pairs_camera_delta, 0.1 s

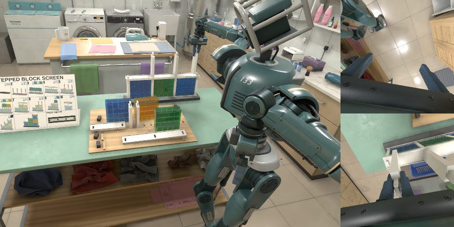R 169 -399 1612, -11 76 64, -96 8 -27, 15. L 200 151 693, -7 84 54, -35 48 -80, 110. Base. Camera 855, 7 -84 -53

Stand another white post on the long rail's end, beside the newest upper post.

R: position x=+25 y=-17 z=+27 rotation rx=+0.2 ry=+0.1 rz=-0.1 grip=-15 | L: position x=+0 y=+0 z=+0 | base forward=+0 left=+0 turn_left=+0.0
